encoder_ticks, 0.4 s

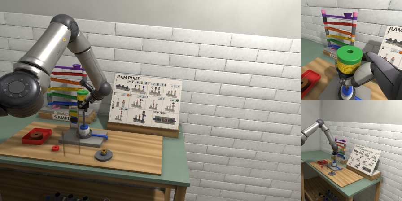R joints 138 22 -41 109 -77 57 92, 469 -356 221, 30 61 -73, 90 -44 0, 50, tips 13 8 104, 20 71 105, 5 71 105, -8 35 47. Torso joints 801. Base. Camera -521 -266 611, 85 -40 -34, -40 -91 9
3616,2296,1581,3291,1170,2701,3096,50,13,8,104,20,71,105,5,71,105,-8,35,47,801,0,0,2048

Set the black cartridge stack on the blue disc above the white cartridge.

3487,2376,1663,3232,1241,2701,2993,35,14,24,103,20,63,105,5,63,103,-8,35,47,801,0,0,2048
